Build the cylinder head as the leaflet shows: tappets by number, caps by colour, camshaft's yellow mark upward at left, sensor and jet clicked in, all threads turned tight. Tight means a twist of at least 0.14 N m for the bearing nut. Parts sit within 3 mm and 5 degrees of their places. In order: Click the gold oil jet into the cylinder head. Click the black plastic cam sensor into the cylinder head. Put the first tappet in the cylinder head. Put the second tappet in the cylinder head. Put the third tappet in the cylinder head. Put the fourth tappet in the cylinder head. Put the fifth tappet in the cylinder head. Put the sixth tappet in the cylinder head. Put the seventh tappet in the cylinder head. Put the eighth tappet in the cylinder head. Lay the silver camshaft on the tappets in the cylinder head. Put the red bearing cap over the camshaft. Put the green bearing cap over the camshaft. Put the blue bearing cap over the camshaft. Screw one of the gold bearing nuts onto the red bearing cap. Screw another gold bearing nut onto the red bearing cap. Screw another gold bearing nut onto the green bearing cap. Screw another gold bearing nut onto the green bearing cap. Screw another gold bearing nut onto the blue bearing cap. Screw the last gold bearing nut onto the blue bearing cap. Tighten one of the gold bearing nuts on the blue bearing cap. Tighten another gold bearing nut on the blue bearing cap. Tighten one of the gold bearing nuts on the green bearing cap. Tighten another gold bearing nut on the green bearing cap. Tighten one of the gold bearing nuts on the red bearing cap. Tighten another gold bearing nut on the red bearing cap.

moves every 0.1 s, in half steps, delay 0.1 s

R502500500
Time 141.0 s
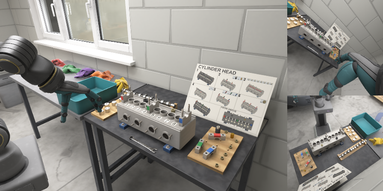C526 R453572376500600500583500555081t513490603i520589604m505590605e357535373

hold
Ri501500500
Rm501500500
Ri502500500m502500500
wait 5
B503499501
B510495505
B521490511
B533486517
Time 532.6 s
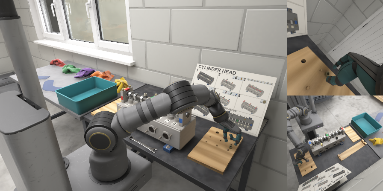C526 R590652434501600500578500437013t513522605i513558606m506537562e524572392

R500526500t500505500i501494500
R500518500t500505500i501493500
R500510500t500506500i501493500
R500504500500498500500t500506500i501493500
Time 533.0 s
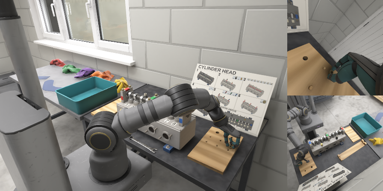C526 R590656434501600501578500437005t513527605i513552606m506537562e525574392

Rt500504498i500495498
Rt500508496i501492496m500500498
Rt501512495i502488494m500500497
Ri502489496
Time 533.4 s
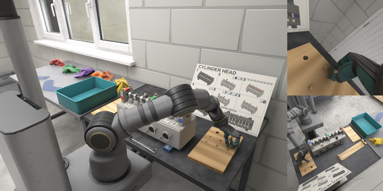C526 R590656434501600501579500438002t513528604i513549606m506537561e525574392

Rm500500497
R500496500
R500484500m500500497
R496468500
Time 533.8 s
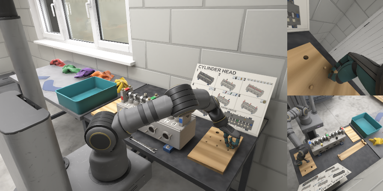C526 R590656434501600501579500438002t513529604i513549606m506537558e525573392

R478442504500492500500
R458424505500480500500m500500498
R439416511500468500500
R427420511500460500500
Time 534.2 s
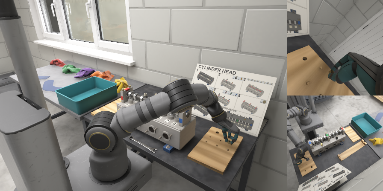C526 R585646435501600501583500444002t513529604i513549606m506537555e520563387

R423422514500456500500m500501498
R421424514498454502500
R421424514498454502500
R421424514500454502500
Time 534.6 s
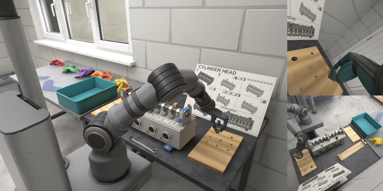C526 R573633437501600501594499465002t513529604i513549606m506538553e512553381

R423422514500454502500
R423422514500454502500
R423422514500452500500
R423424514500452502500e443492436
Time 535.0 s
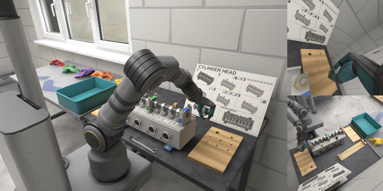C526 R559619439500600501600500493003t513529604i513549606m506538553e498542374

R423424514500454502500e468514422
R425426514500456502500e488530421
R429446513500462500500e495528436
R439472513500470500500
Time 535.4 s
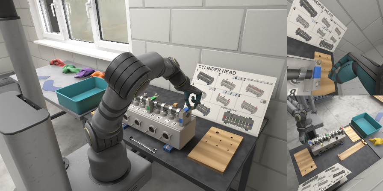C526 R542605442500600500597500525003t513529604i513549606m506538553e489543359

R461500509500482502500
R482516505
R496518502
R500514502
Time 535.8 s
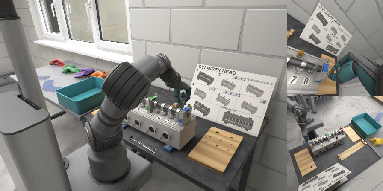C526 R536605443500600500594500535003t513529604i513549606m506538553e489545357

hold
R502504500
hold
hold
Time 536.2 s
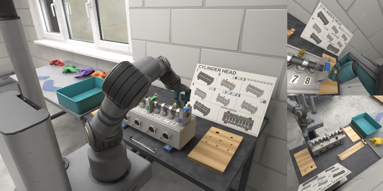C526 R535606443500600500594500535003t513529604i513549606m506538553e489544357

hold
R502502500
R502504500
R502506498
R502506500
R502506500
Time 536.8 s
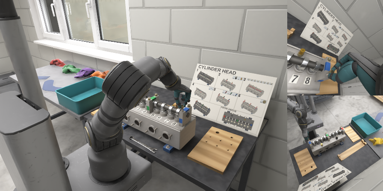C526 R536607443500600500594500535003t513529604i513549606m506538553e489544357

R502508500
R502510500
R502510500t503511497
R500508502
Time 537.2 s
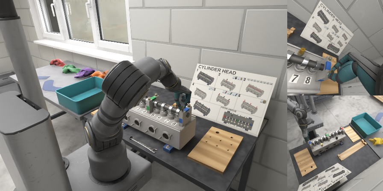C526 R536608443500600500594500535003t513529604i513549606m506538553e489544358

R500508502
R500506502
R500506500
R500506500
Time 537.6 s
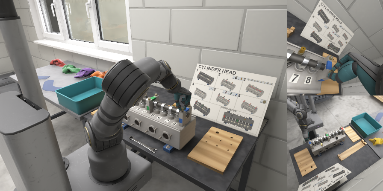C526 R536610443500600500594500535002t514529604i513550606m506538553e489544358

R500506500t501510497i502488496
R500498502
hold
hold
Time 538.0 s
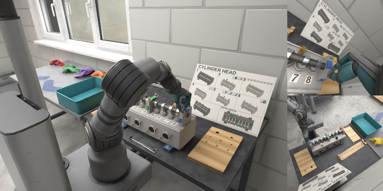C526 R536610443500600500594500535002t514529604i513550606m506538553e489544358

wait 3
Rt500506499i501493498
R500500502500498500500t500501500i500499500
Rt500499500i500501500
R500500502500500500500t500498500i500501500
Ri500502500
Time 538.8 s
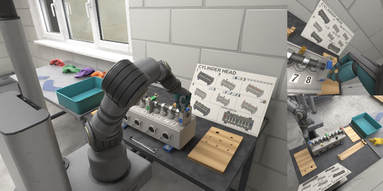C526 R536610443500600500593500536004t513528605i513551606m506538553e489544358

R502500502500500500500t501497500i500502500
R513498507t500494499i499507499m500500502
R521496514i500505499m500499505
R521496518m500499504
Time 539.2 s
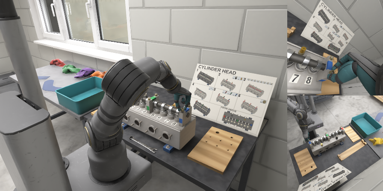C526 R536610443500600500593500536009t513525605i513554606m506538553e489544359

R517498517t500499500i500501500m500499506
R515498511
R516500505t500505500m499500504
R518500501t500507499
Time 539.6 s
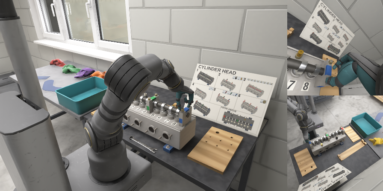C526 R539609446500600500593500536020t513515605i513558605m506537560e490542363

R518500497t499509499
R515500491t497511499m500500501
R513500487t495511499
R507500483500498500500t493508498
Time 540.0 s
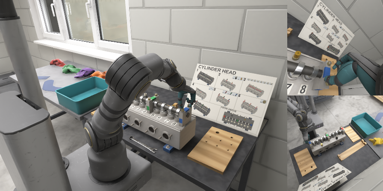C526 R541609446500600501593500536016t518519605i513558605m505537562e490542363

R503500482t490505499
R499500484t490500499
R495500492t494497500e501508488
R496500496t499494501
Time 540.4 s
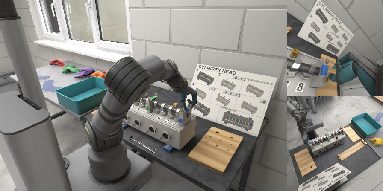C526 R542609443500600501593500537007t510528603i513558605m505537562e490543360

R496500498t503494501
R496500498t504494501
R494500498t505493502
R490500501t505492502
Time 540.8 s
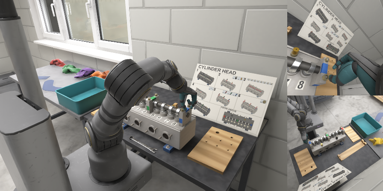C526 R541609442500600501593500537009t510526603i513558605m505537562e490544359

R488502503t505492502
R489502509t506492501
R489502513
R493500517t507496501
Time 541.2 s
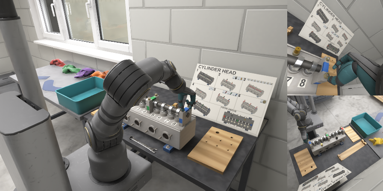C526 R540610443500600500593500537017t510518605i513558605m505537562e489544359

R497500516t506500500
R503500514t504503500
R505500510t499504500
R511500507t497504500
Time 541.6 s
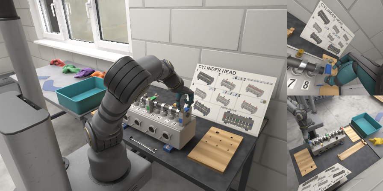C526 R539610445500600501593500537018t517517605i513558605m505537562e490543362

R512500505t496504499
R516500501t496505499
R518500497500498500500t495506499
R515500491t494505499
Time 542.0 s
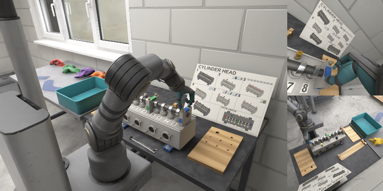C526 R541610446500600501593500537016t517519605i513558605m505537562e490542363

R511500487t493505499
R509500481t491506498
R505500480t489507498
R504500500500500500500t486507498
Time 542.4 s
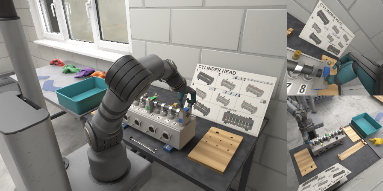C526 R541610445499600501593500537015t521519605i513558605m505537562e490543361

R504500504
Rt483505498
Rt485503498
Rt486500499
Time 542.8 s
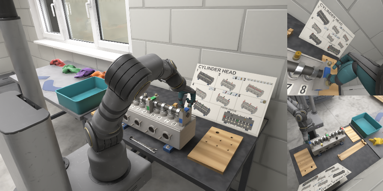C526 R541610446500600501593500537008t513527603i513558605m505537562e490542363

Rt492497500
Rt501495502
R500500498t508495502
R499500484498500500500t510496502
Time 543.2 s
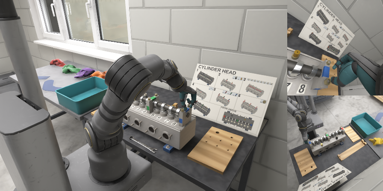C526 R542610445500600501593500537010t502525603i513558605m505537562e490542362

R496500474t511496501
R490502479t510494501
R489502491t508493501
R488502505t506493501
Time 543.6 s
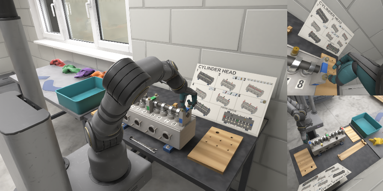C526 R541610441500600500593500537011t512524604i513558605m505537562e489544359

R491500513t505495501
R493500517
R497500518500498500500t504501500
R501500516t503503500
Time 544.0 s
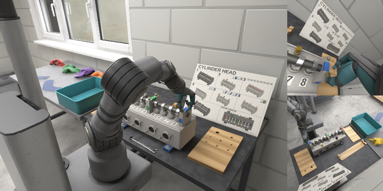C526 R539610443499600500593500537019t514516605i513558605m505537562e488543360

R507500514t502505500
R511500509t501506500e509500509
R517500507t500508499e509500507
R518500501t499510499e508502503
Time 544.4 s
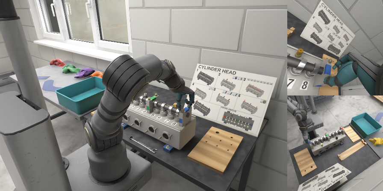C526 R540610445500600500592500538021t517514605i513558605m505537562e490542362

R520500497t497511499e504502502
R517500491t494512498e502504494
R513502485t492510498e499506490
R507502479t490506498e497506484
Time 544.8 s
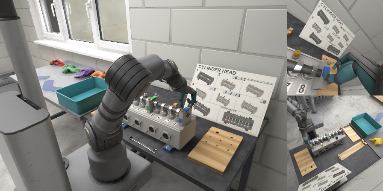C526 R542610446500600500592500538013t521522605i513558605m505537562e490543362

R499500482t491501499e495506482
R491500489t498496501e495504484
R489500493t501494501
R488500497
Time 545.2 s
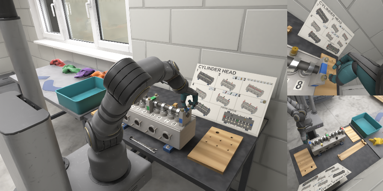C526 R542610442500600500593500538008t510527603i513558605m505537562e490544360

R490500501
R488500507t501498501
R491502511500498500500t502497501
R493500515
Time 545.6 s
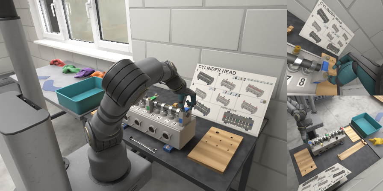C526 R540610442500600500593500538012t510523604i513558605m505537562e489544359

R497500516t504499500
R501500516
R505500516t506503500
R513500511t506505500
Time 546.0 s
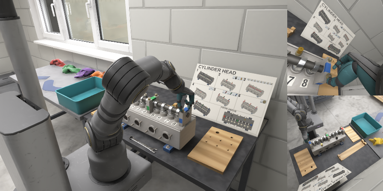C526 R539610444500600500592500539020t510515605i513558605m505537562e489543361

R517500509t505508500
R520500503t504511499
R520500499t501514498
R520500493t498516498
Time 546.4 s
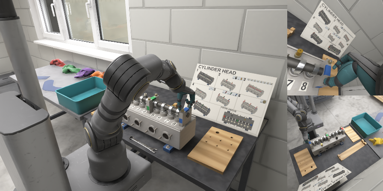C526 R541610445500600500592500539023t519512606i513558605m505537562e490542362

R515500487t495516497
R511500481t493513498
R503500480t491506499
R493500486t493499500
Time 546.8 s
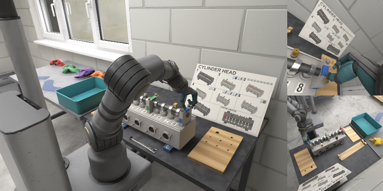C526 R543610443500600500592500539006t516529603i513558605m505537562e489543361

R489500493t497494501e497508486
R488502497t499492501e499506490
R490500501500498500500
R490500507t501496501
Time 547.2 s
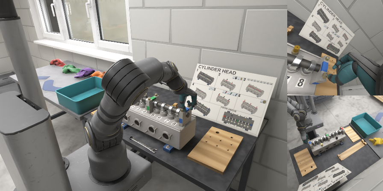C526 R541610442500600500592500539010t512525604i513558605m505537562e489544359

R491500511t502496501
R491500515
R495500516t504497501
R499500516
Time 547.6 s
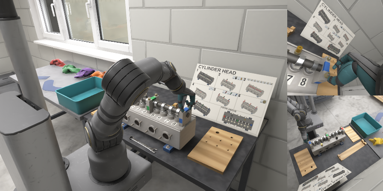C526 R540610443500600500592500540015t509520604i513558605m505537562e489543359

R505500516t506501500
R511500513t507504500
R517500509t506507499
R520500505500500500500t505510499
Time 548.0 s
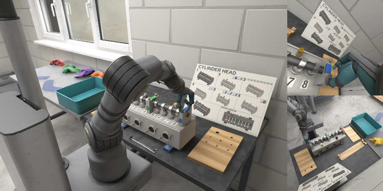C526 R539610445500600500592500540022t512513605i513558605m505537562e489542361

R520502499t502513498
R520500495t499515498
R515500489t496517498
R511500483t494515498
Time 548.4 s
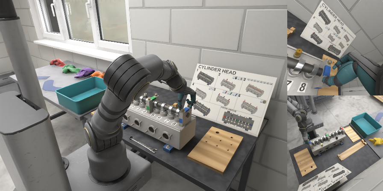C526 R541610445500600500592500540021t522514605i513558605m505537562e490542362

R503500480t492511498
R499500480t489507499
R493500486t488501499
R490502495t492496501
